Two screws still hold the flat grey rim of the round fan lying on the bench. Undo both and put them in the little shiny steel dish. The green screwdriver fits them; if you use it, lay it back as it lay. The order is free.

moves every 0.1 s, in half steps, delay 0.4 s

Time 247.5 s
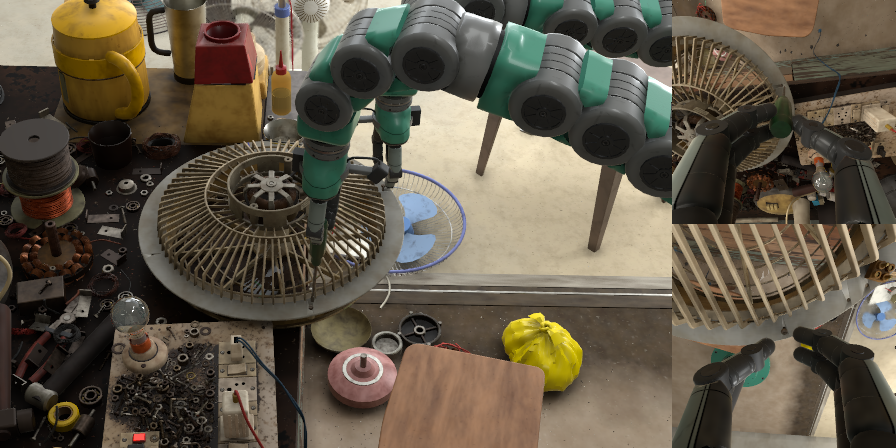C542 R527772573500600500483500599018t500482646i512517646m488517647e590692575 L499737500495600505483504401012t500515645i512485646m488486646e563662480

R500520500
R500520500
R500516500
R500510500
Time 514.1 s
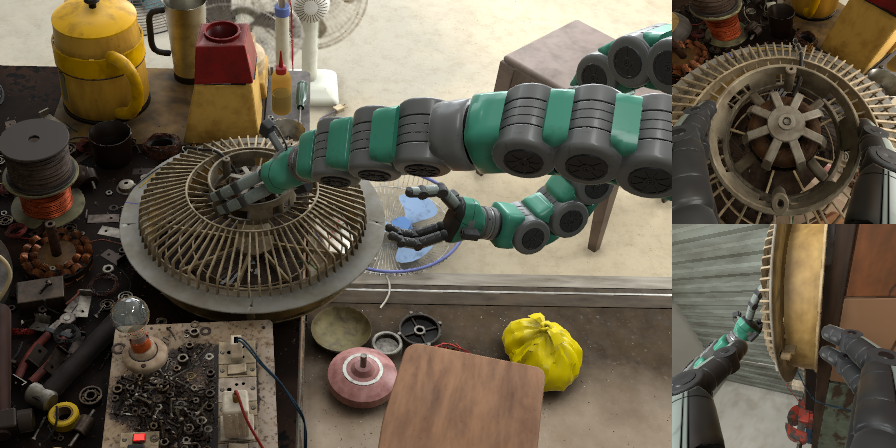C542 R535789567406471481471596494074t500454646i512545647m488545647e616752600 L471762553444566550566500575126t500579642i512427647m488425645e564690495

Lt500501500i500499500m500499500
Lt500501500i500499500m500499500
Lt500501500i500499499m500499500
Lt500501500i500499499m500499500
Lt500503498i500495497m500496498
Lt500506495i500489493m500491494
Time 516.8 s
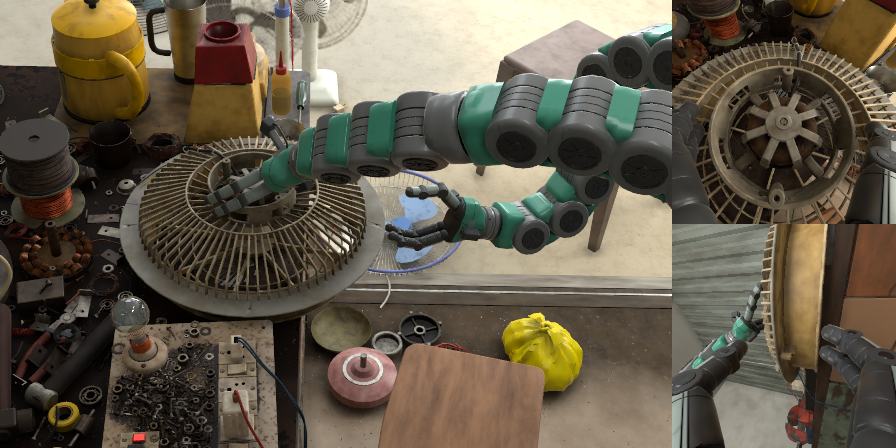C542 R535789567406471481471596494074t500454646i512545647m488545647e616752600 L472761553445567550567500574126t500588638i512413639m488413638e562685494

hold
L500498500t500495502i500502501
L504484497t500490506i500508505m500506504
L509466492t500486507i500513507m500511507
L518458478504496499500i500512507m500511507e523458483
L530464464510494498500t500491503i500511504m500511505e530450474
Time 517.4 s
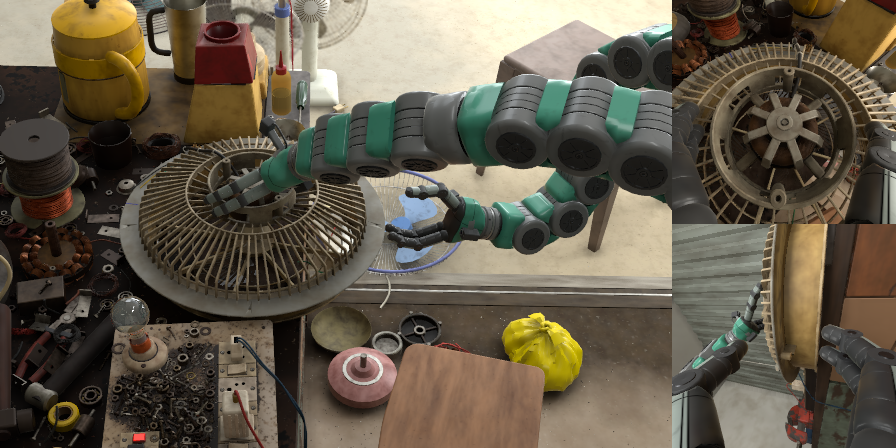C542 R535789567406471481471596494074t500454646i512545647m488545647e616752600 L472760553445567550567500574126t500587638i512413639m488413638e562685494

L544478451518492497500i500510502m500511503e533448467
L552486439522490496500i500512500m500510501e533446459
L554492431523488494500t500497500i500512500m500512500e534452453
R500500500 L563496415527486493500t500495500i500511500m500512500e538458430
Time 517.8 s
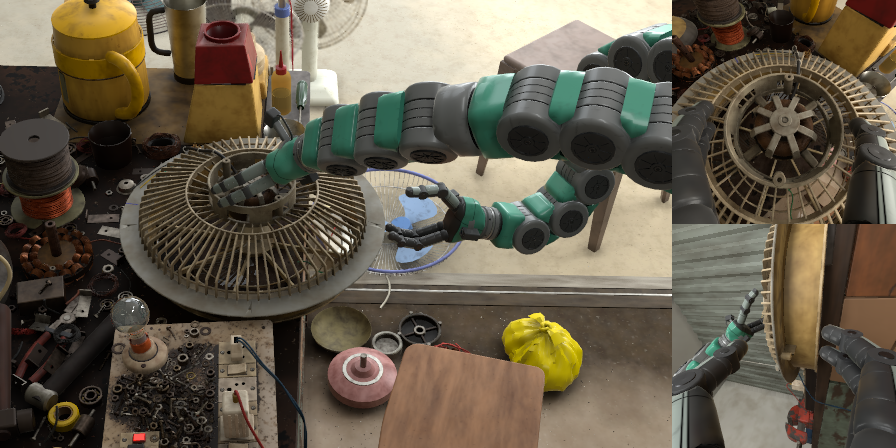C542 R535789567406471481471596494074t500454646i512545647m488545647e616752600 L476753549443565551565498576126t500574645i512426646m488424645e566679489

L575498388531482492500t500490500i500512500m500512500e545462402
R500500498 L577494382533480492500t500490500i500512500m500512500e548466389
R500500502 L578494386539478491500t500491500i500510500m500512500e545480380
L571506401545478490500t500492500i500505500m500505500e531508372
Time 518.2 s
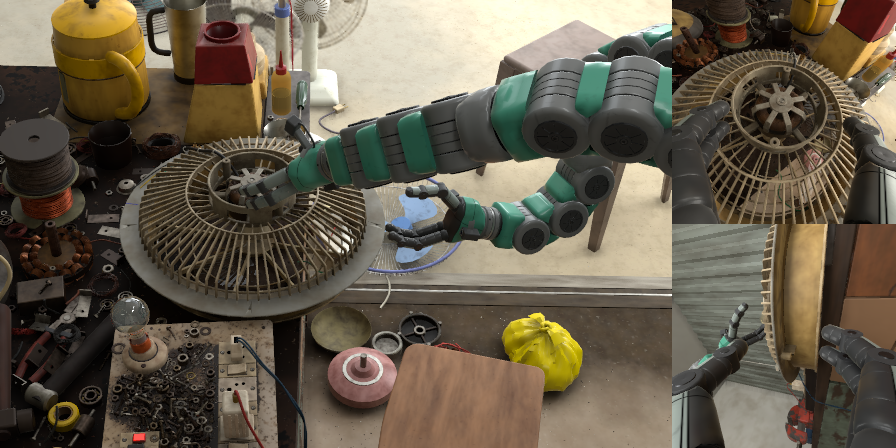C542 R536789567406471481471596494074t500454646i512545647m488545647e616752600 L485750542443560556562487578111t500568646i512441647m488439647e571671480

L561520423555482488500t500492500i500503500m500504500
L556540439564484484500t500491500m500502500
L555546437574486480500t500500499i500503500m500503500
L553548437579488479500t500491500i500510500m500511500
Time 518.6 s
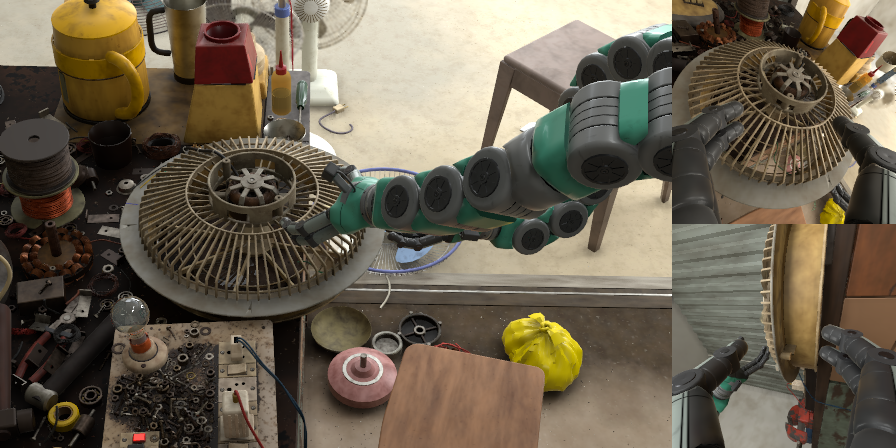C542 R535789567406470481471596494074t500454646i512545647m488545647e616752600 L499749521437548561548463580087t500557646i512453647m488452647e579668458

R500500498 L551548435582492481500t500498500i500499500m500501500
L552548439580496481500t500494500i500502500m500503500e485644397
L541554449572500484500t500499500i500495500m500495500
L527564469561504489500
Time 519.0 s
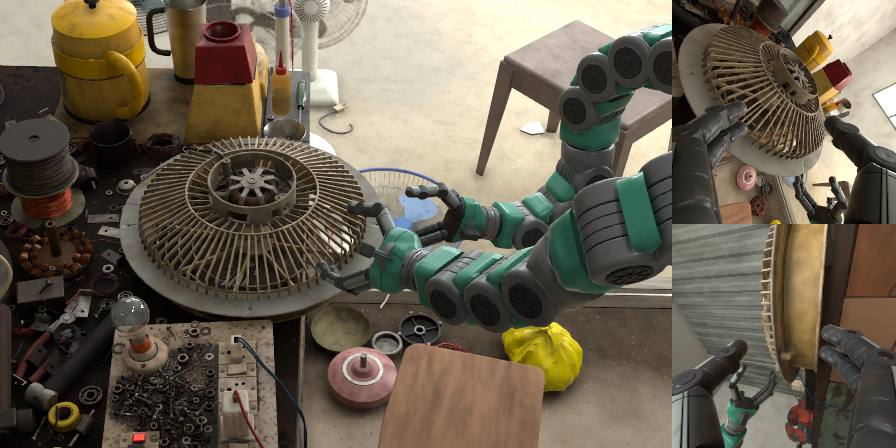C542 R535789567406471481471596494074t500454646i512545647m488545647e616752600 L510757509433525570532425557077t500551646i512457647m488456647e577687432

L510574488551504492500t500501500
L496580503542504496500
L488582510537504501500
L486582515533504502500
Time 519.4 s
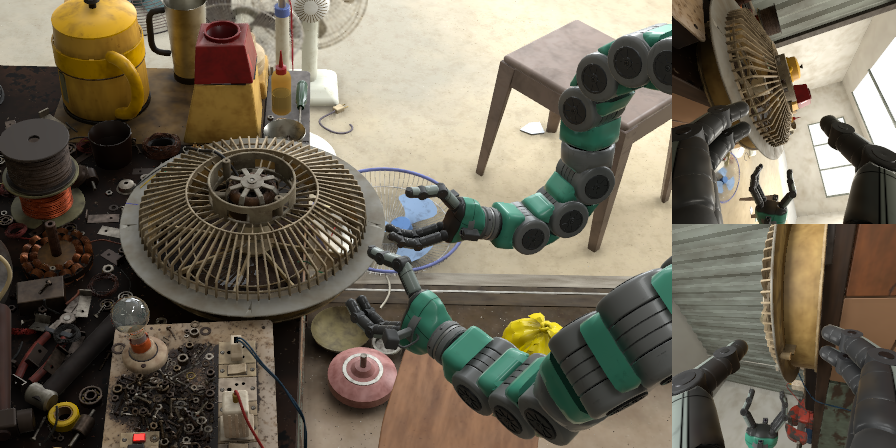C542 R535789567406471481471596494074t500454646i512545647m488545647e616752600 L518767499434497575521403514073t500546646i512456647m488456647e573715416

L485572517527504501500
L482554522520502500500
L482532524512500500500
L485514519
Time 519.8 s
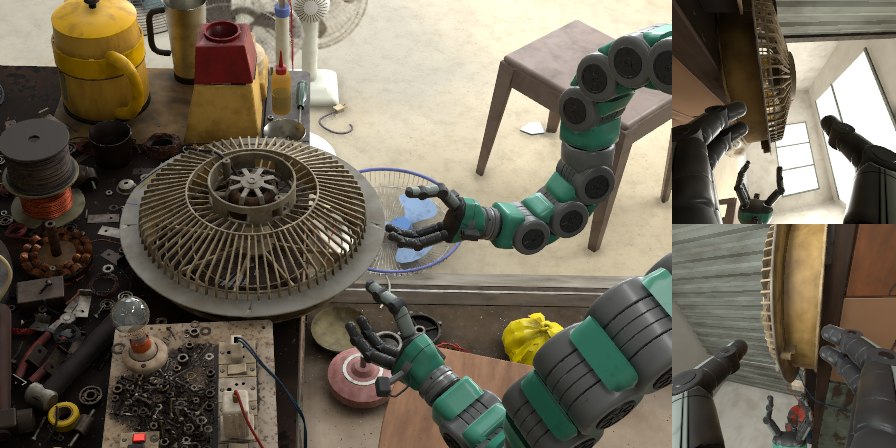C542 R535789567406471481471596494074t500454646i512545647m488545647e616752600 L516782501437478574520403488075t500547646i512455647m488454647e565741422

L488502512502498500500
hold
hold
hold
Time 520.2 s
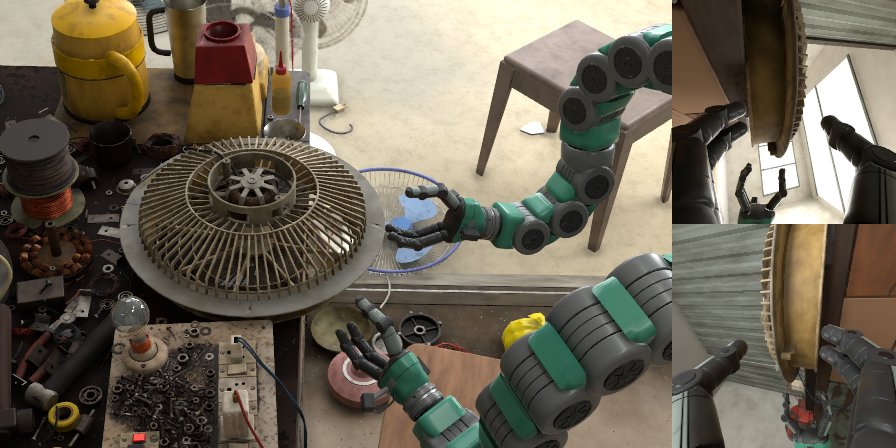C542 R535789567406471481471596494074t500454646i512545647m488545647e616752600 L513790505438471573520404478075t500547646i512455647m488454647e562752432

R492500500 L497502505
R481500497 L490502512
R466500492 L482500522
R455500490 L475500529
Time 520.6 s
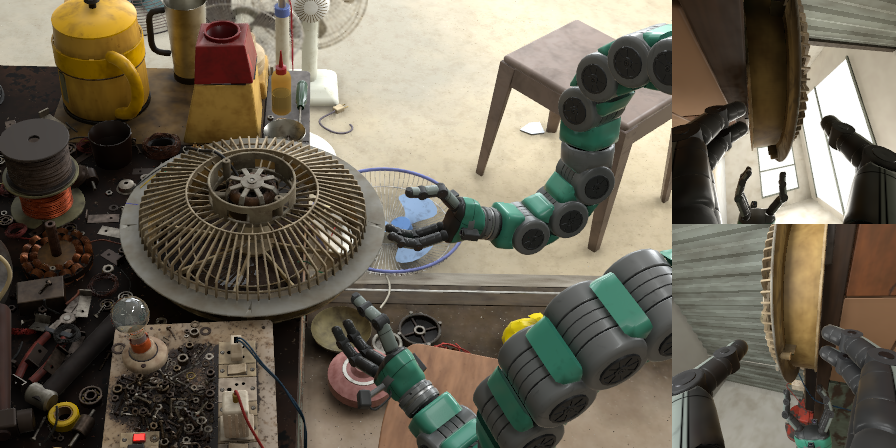C542 R535789567406471481471596494074t500454646i512545647m488545647e616752600 L512790506438470572519404478075t500547646i512455647m488454647e561752433

R451498489 L473500531
R453500490 L475500531
R462502493 L479500526
R473502495 L481500520
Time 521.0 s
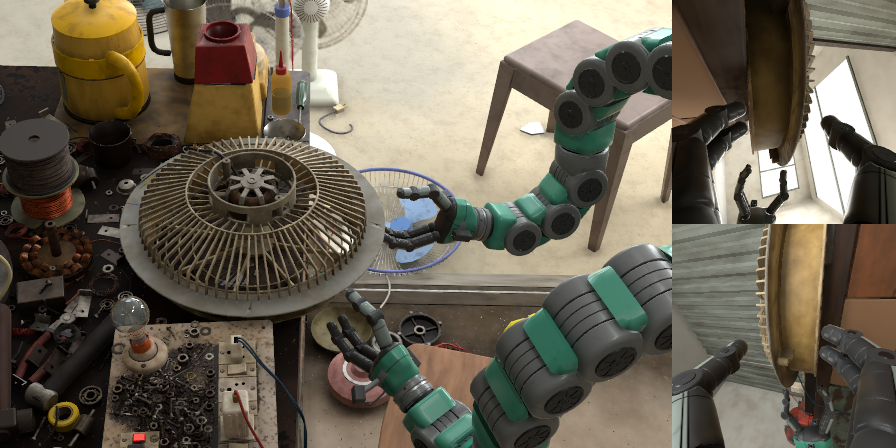C542 R529789566407470480471595494074t500454646i512545647m488545647e612752595 L509790510438470573520405478075t500547646i512455647m488454647e560752438

R483502495 L488500514
R489502498 L493502507
hold
R498500500
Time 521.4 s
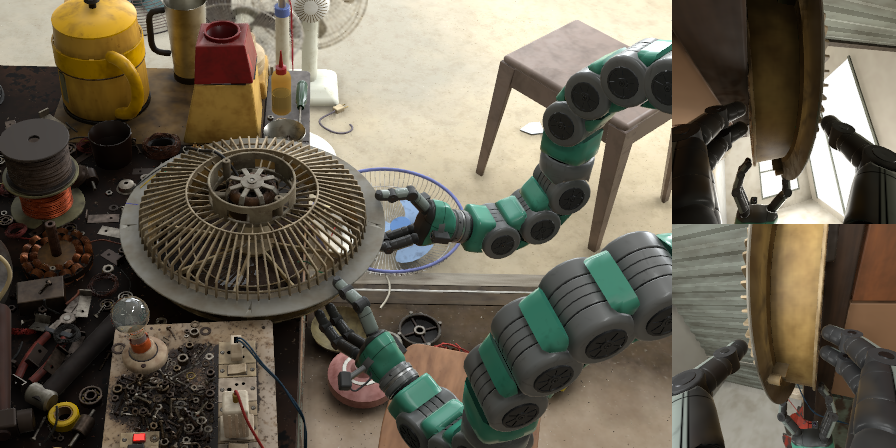C542 R521789564407470480471595494074t500454646i512545647m488545647e606751588 L504790516438470573520405477075t500547646i512455647m488454647e559752446

Rt500502500i500498500m500498500 L500500500t500498500i500503500m500503500
Rt500505500i500495500m500495500 Lt500495500i500505500m500505500
hold
Rt500505500i500495500m500495500 Lt500496500i500505500m500505500
Rt500505500i500495500m500500499 Lt500496500i500505500m500505500
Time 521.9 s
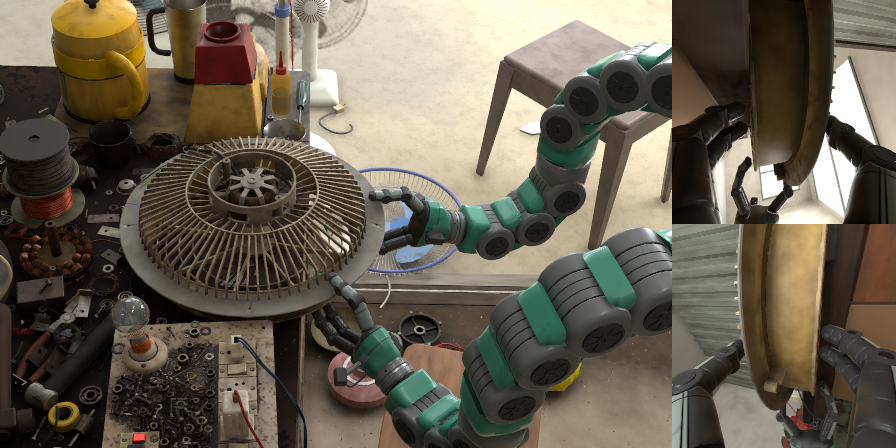C542 R520789564406470481471596494074t500454646i512545647m488545647e606751586 L504790516438470572519404478075t500547646i512455647m488455647e558752447

Rt500505500i500500499 Lt500495500i500505500m500505500
R500500500t500505500i500501500m500501500 Lt500500499i500501500m500501500
Rt500502499i500498499m500498500 Lt500495499i500505499m500505499
Rt500508498i500490499m500491499 Lt500486497i500511498m500511498
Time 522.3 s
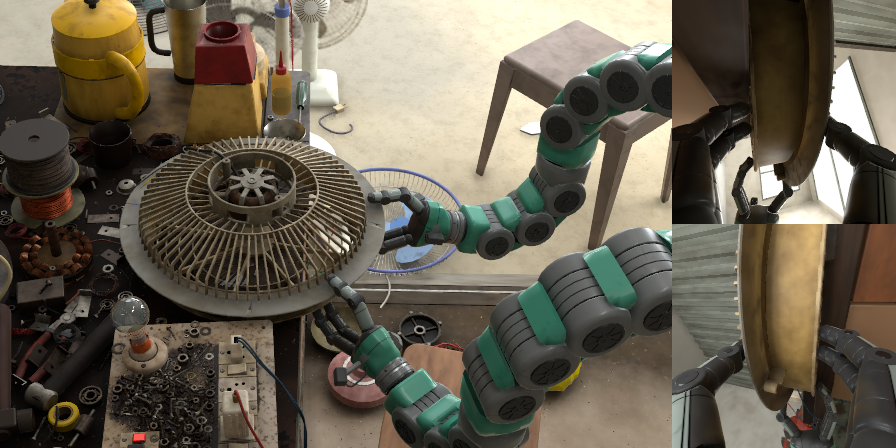C542 R520789564406471481471596494065t500459646i512541647m488541647e606751586 L504790516438470572519404478065t500542646i512460647m488460647e558752447

Rt500518496i500484498m500485498 Lt500477495i500518497m500518497
Rt500524494i500480497m500481497 Lt500477495i500519497m500519497
Lt500476495i500521496m500521496
Rt500524494i500479497m500480497 Li500521496
hold
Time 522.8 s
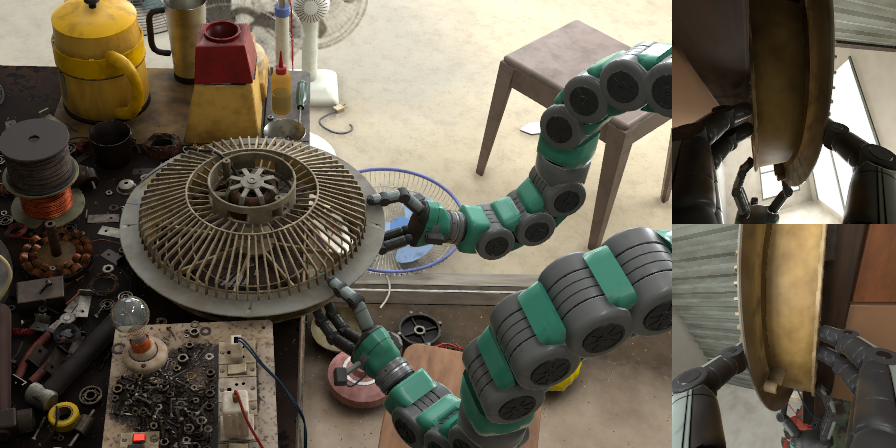C542 R519789564406471481471596494059t500464645i512540646m488540646e605751586 L503790517438471572519404478059t500538645i512462646m488462646e558751447

hold
Ri500480497
hold
Lm500521496
hold
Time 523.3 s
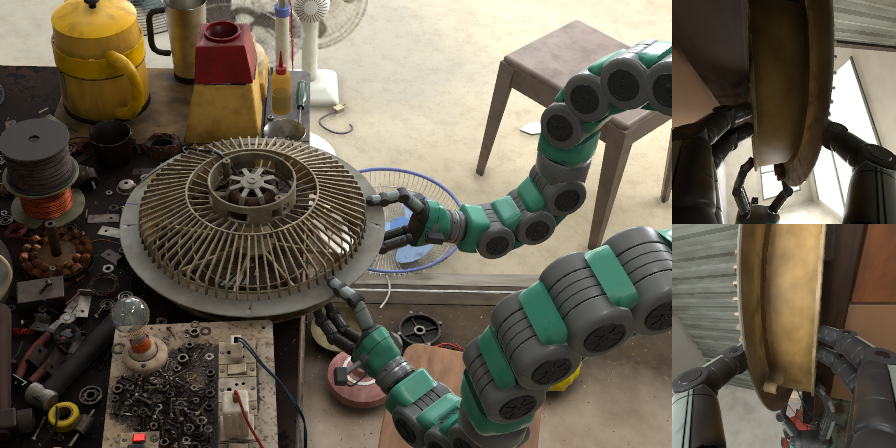C542 R519789564406472481472596494057t500465645i512539646m488539646e606751587 L503790516437471573519404478058t500537645i512462646m488462646e558751447

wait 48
R499500506498496502500 L503500504502498502500
R496500513498494502500 L506500509502494502500
R492500522500490502500 L509500515502490502500
R489500527500488502500 L512500518502486502500
R487502531498486502500 L513500524502486502500
R486502531498484502500 L513500524500486502500
R486500531498484502500 L513500524500484502500
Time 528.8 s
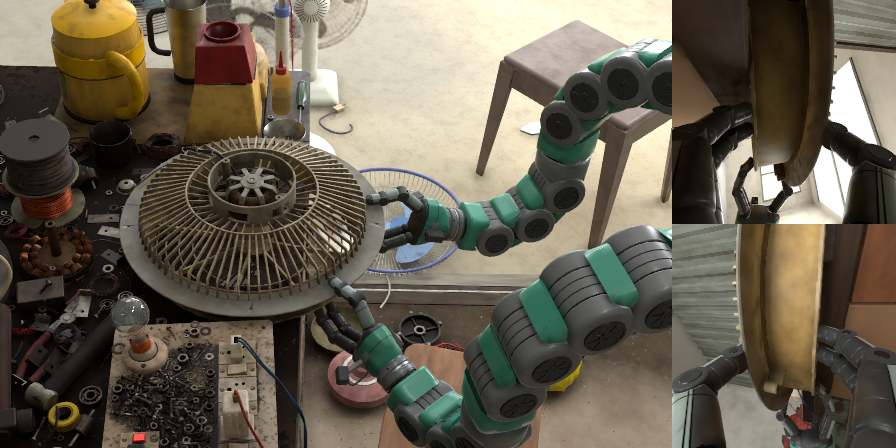C542 R519789565407472478473596494057t500465645i512539646m488539646e606750590 L504790517435471571519404479058t500537645i512462646m488462646e560751449

R486500531498484502500 L513500526502484502500
R483500530498486502500 L511500526503484504500i500521496
R483500528498486502500 L509500525503486504500
R488500523498488502500 L508500519502488502500e522508539
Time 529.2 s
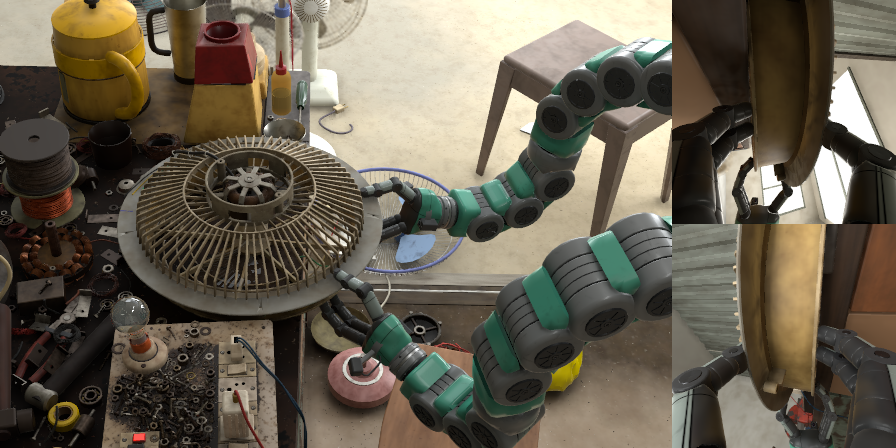C542 R516789571410472468473596491057t500465645i512539646m488539646e604752596 L507790522428472564521404481058t500537645i512462646m488462646e563751457

R491500516498492502500 L507500515500492502500e522508528
R496502509i500479496
L502502502502498502500
R500502500498500502500
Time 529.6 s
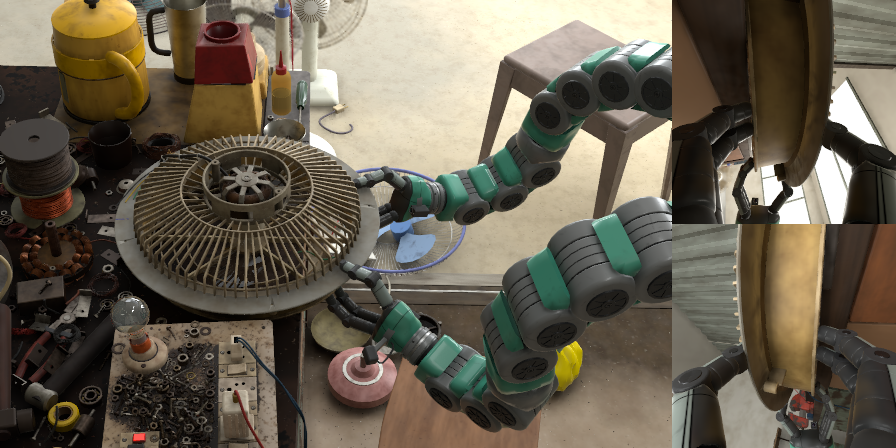C542 R513789576413472459474596488057t500465645i512539646m488539646e603754601 L509790526422471556523404483058t500537645i512462646m488462646e567751466

hold
hold
hold
hold
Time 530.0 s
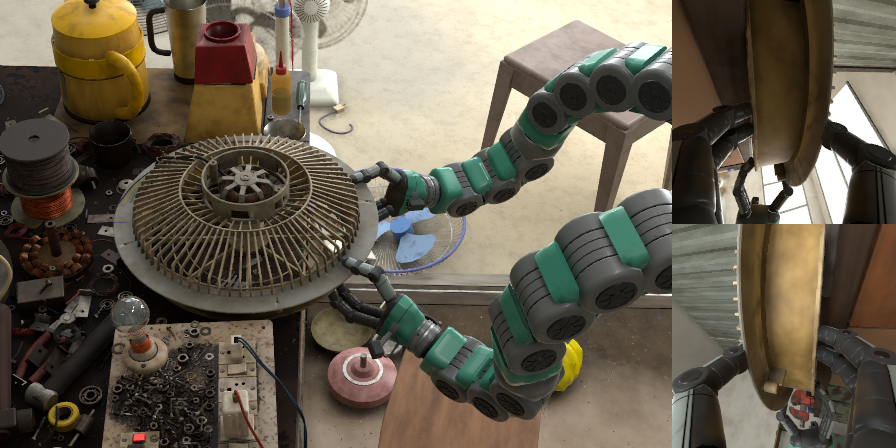C542 R512789578414472457475596487057t500465645i512539646m488539646e603754602 L509790528421472554523404484058t500537645i512462646m488462646e569751467

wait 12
R495502507498496502500 L503500506500498502500
R492502512498494502500 L504500511500494502500
R486502521498490502500 L506500519501490504500e523508545
R482500526498486502500 L507500525503486504500e531508557
R479502528498484502500 L507500527502484502500e531504569
R479502528498486502500 L507500527500484502500
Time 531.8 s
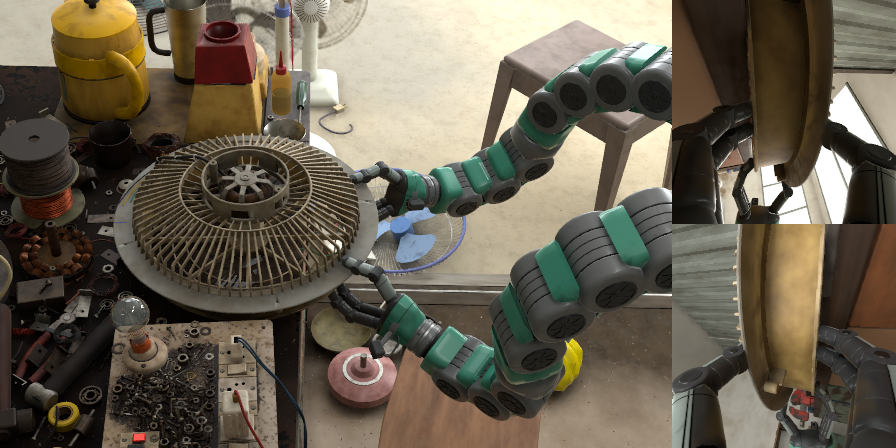C542 R512789578415472456475596487057t500465645i512539646m488539646e602755603 L509790528420472553523404484058t500537645i512462646m488462646e570751469

R479502526498486502500 L506502529500484502500
R479502526498486502500 L506502529502484502500
R479502526498486502500 L506502529502484502500
R478502524496486501500 L505500528500484502500
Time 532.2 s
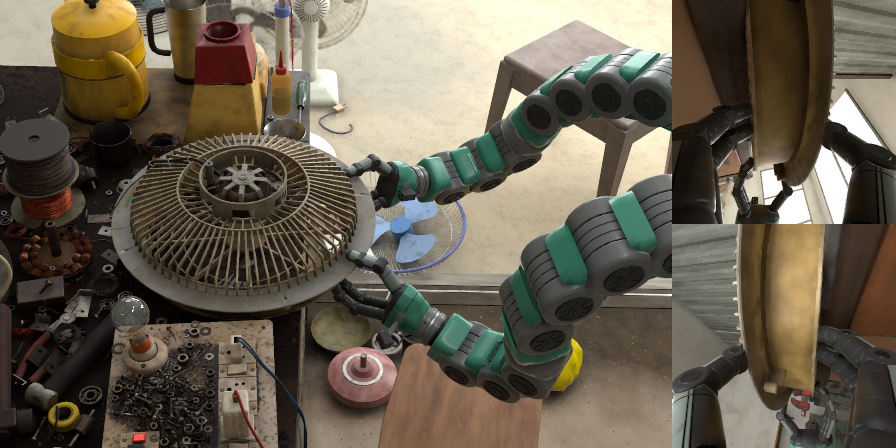C542 R508789583420472447476596485057t500465645i512539646m488539646e600760608 L510790533415472545525404486058t500537645i512462646m488462646e575751481

R483502519496488501500e503554528 L504500522501486504500
R490502514496492503500e506546523 L503500516501490504500
R496500509i500481497e505528513
Ri500480497 L501500504
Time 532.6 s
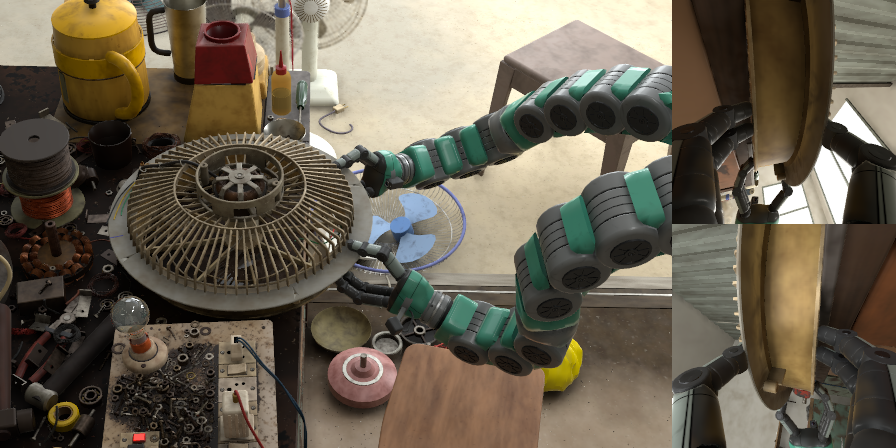C542 R504789588426472439478596483057t500465645i512539646m488539646e599769612 L512790539411472536526404489058t500537645i512463646m488463646e582750496

R498500500
L500500500
R500502500
L500500500
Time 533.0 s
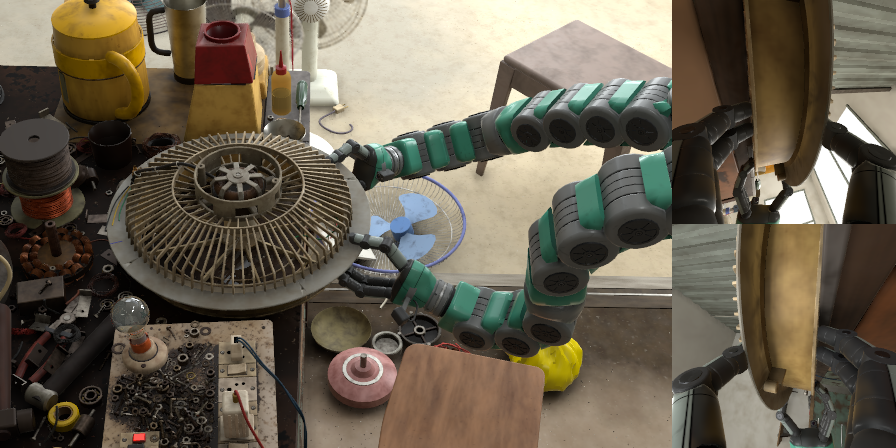C542 R502789590429472435479596481057t500465645i512539646m488539646e600774616 L512790541409471531527404491058t500537645i512462646m488462646e585750503

hold
hold
hold
hold
hold
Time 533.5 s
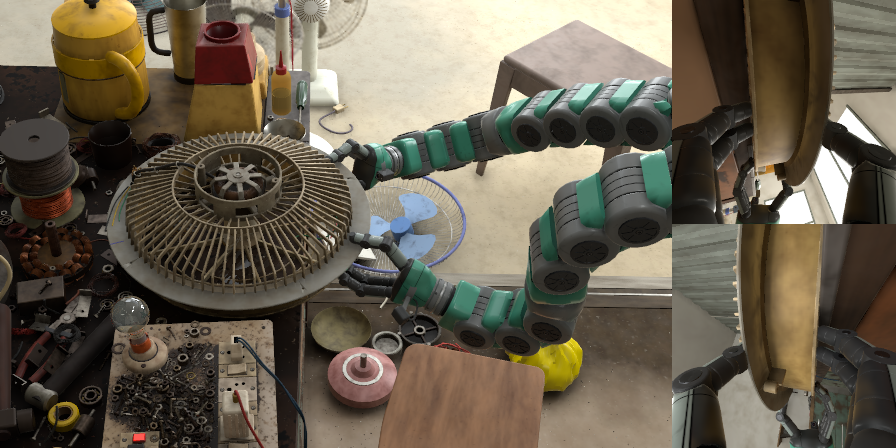C542 R502789590429472436479596481057t500465645i512539646m488539646e600774616 L512790541409471531527404491058t500537645i512462646m488462646e585750503

hold
hold
hold
hold
Li500521495
hold
hold
hold
hold
Lt500477496
hold
hold
Lt500477495
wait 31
Rm500480496
hold
Rt500523494
hold
hold
Lm500521495
hold
hold
hold
Li500521496
hold
hold
hold
hold
hold
hold
hold
hold
hold
hold
hold
hold
hold
hold
Rt500523494
Rt500523494
Rt500523494
Rt500523495
hold
Rt500519496i500484497m500484497 Lt500481497i500517497m500517497
Rt500507499i500494499m500494499 Lt500493499i500507499m500507499
Rt500499500i500501500m500501500 Lt500501500i500499500m500499500
Ri500501500m500501500 Lt500501500i500499500m500499500
Rt500499500i500502500m500502500 Lt500501500i500499500m500499500
Rt500499500i500502500m500502500 Lt500502500i500498500m500498500
R500500500t500495500i500505500m500505500 Lt500505500i500495500m500495500
Rt500489500i500507500m500507500 Lt500509500i500492500m500492500
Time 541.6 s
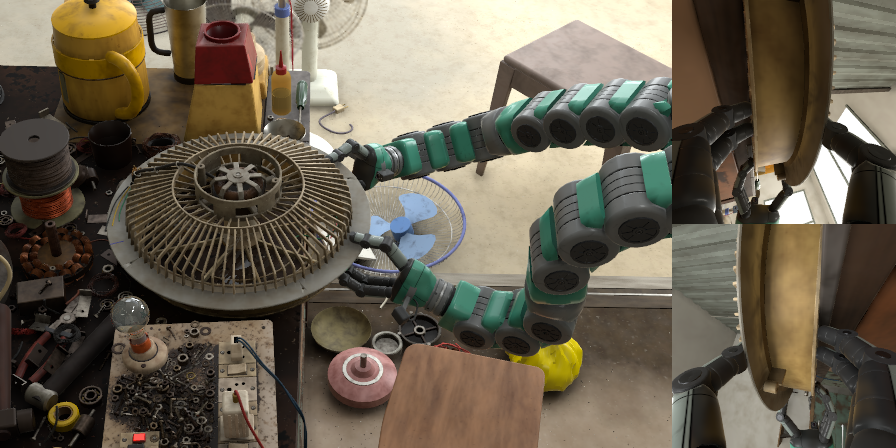C542 R502789590429471436479596481061t500462645i512540646m488540646e600775615 L512790541409471531528404491061t500539645i512461646m488461646e585751503

Rt500489500i500505500m500505500 Li500494500m500494500
Rt500494500i500502500m500502500 Lt500504500
Rt500499500 Li500499500
R507500505t500501500 L506500497
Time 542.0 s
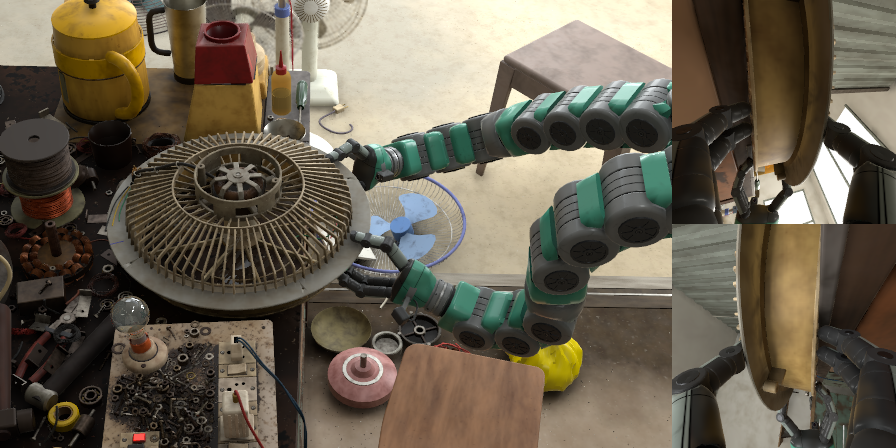C542 R502789590429471436478596480068t500459645i512544646m488544646e600776615 L512790541410470531528404491068t500543645i512457646m488458646e586751504

R512500512e507488517 L513500495
R522498522e514482532 L524500489500502498500
R532498531 L534500484499506494500
R539498535 L538500473496514491500e467496388
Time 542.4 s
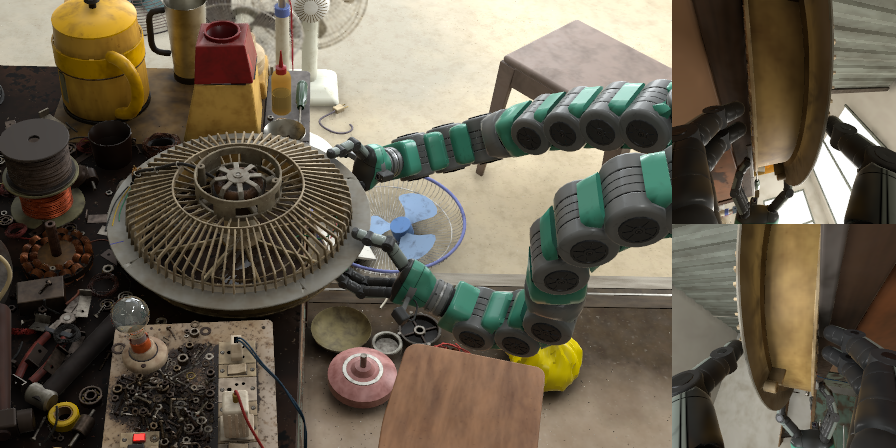C542 R502789590429470436478596480079t500451645i512547646m488547646e600775616 L512790541410470531528405491078t500548645i512453646m488453646e586751503

R541494533 L541500468494520489500e464500354
R545488532 L531490458496524491500e469502333
R550482527 L521480449497526493500e479500325
R553472523 L511472441497524494500e488494327
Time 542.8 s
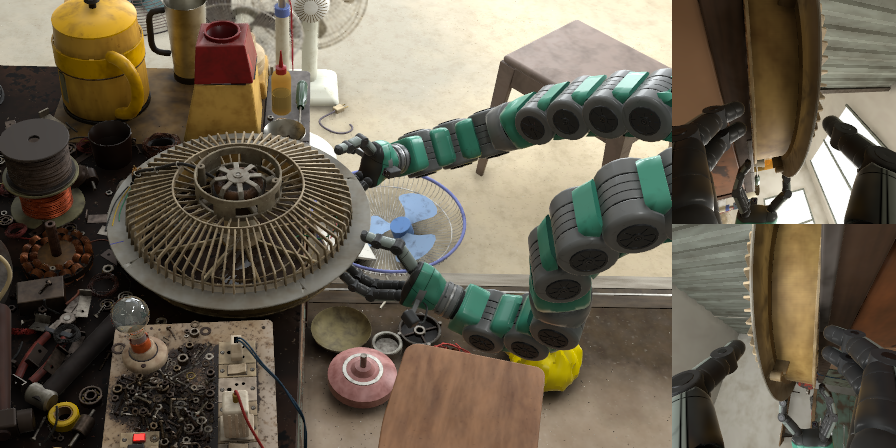C542 R507790595429470436478596480078t500451645i512547646m488547646e604771622 L518790539409474533525404491078t500548645i512453646m488453646e582750491

R555466520 L507468438495524497500
R552464517 L500466435495522497500
R554462516 L497466429496522499500
R560458517 L496462425498524498500
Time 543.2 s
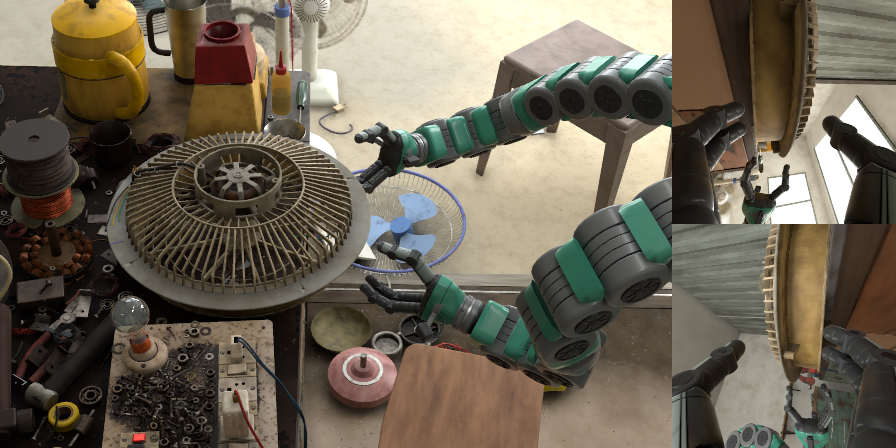C542 R517787601428471437478596480078t500451645i512547646m488547646e609762628 L524788530413481546516402490078t500548645i512453646m488453646e578749458

R569456520 L498462423498526498500
R572448523 L498468437498522498500
R571452521 L497480454500516500500
R556460518 L500492478e506488466
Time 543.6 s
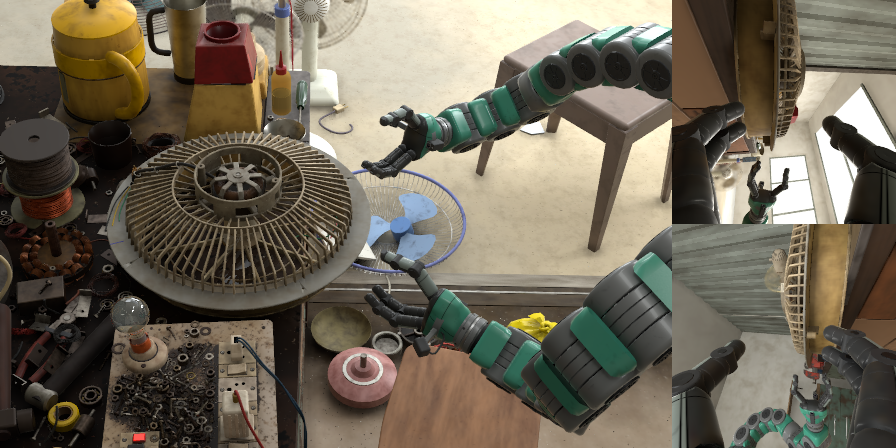C542 R528779605428471437478596480078t500451645i512547646m488547646e616750634 L524781517420484558513401491078t500548645i512453646m488453646e577744431

R539476511 L500498492
R518488507
hold
R500500500
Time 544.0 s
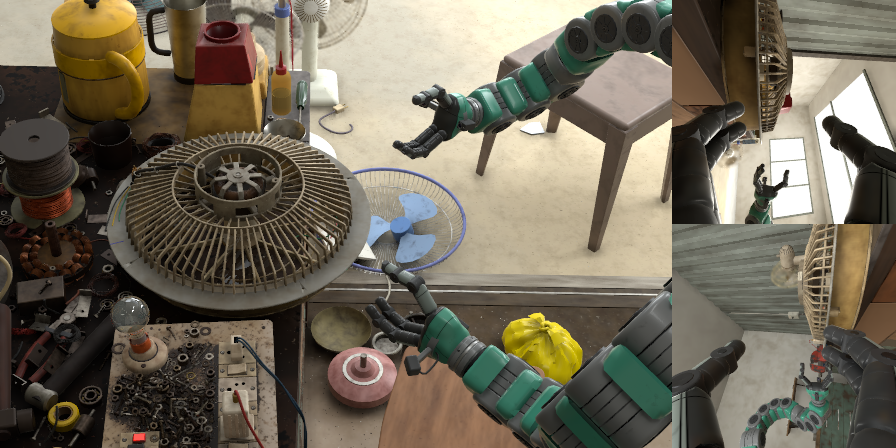C542 R543769609428471437478596480078t500451645i512547646m488547646e628738641 L524775506428485568511401489078t500548645i512453646m488453646e578738417

R500498500
hold
L500500498
L500498500
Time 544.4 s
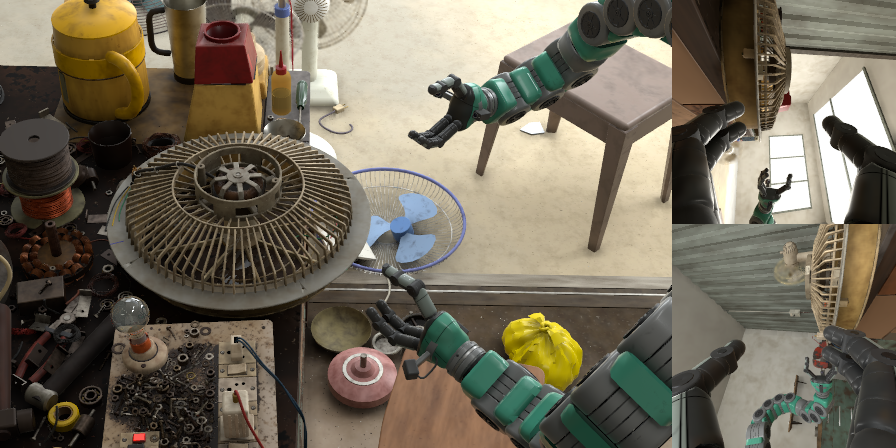C542 R546767610429471436478596480078t500451645i512547646m488547646e629736642 L524775505429485568511401489078t500548645i512453646m488453646e578738416

L498496500
hold
L500500500
hold
hold
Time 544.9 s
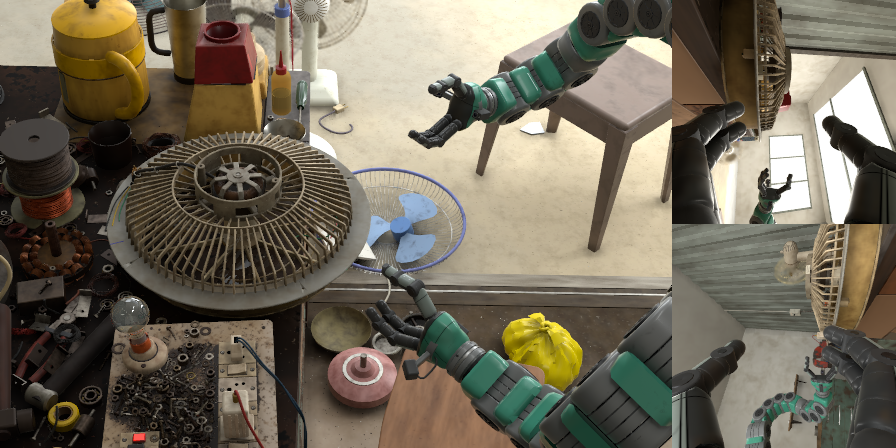C542 R546767610429471436478596480078t500451645i512547646m488547646e629736642 L524775506429485568511401489078t500548645i512453646m488453646e578738416

hold
hold
hold
hold
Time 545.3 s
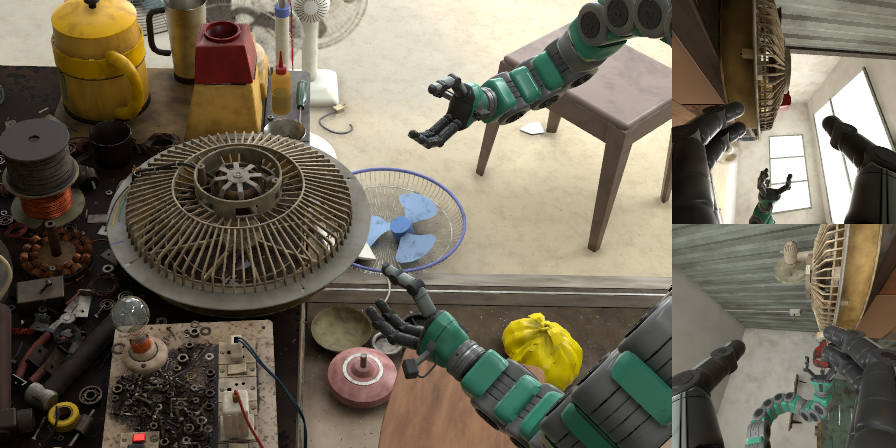C542 R546767610429471436478596480078t500451645i512547646m488547646e629736642 L524775506429485568511401489078t500548645i512453646m488453646e578738416

hold
hold
hold
hold
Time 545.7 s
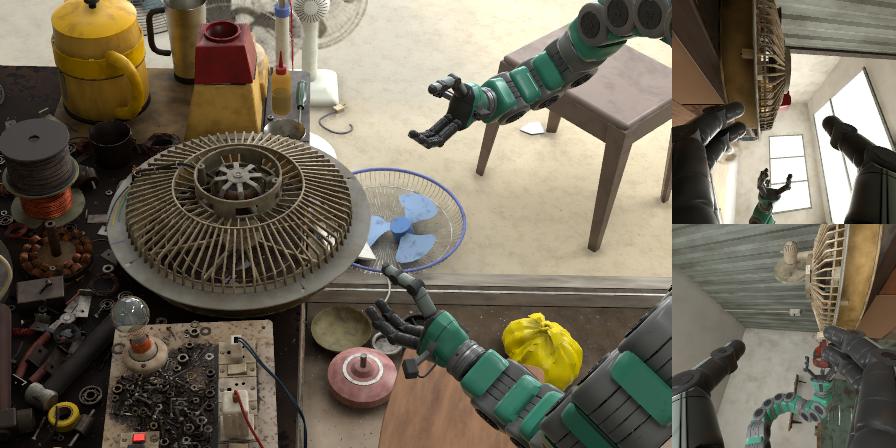C542 R546767610429471436478596480078t500451645i512547646m488547646e629736642 L524775506429485568511401489078t500548645i512453646m488453646e578738416

done
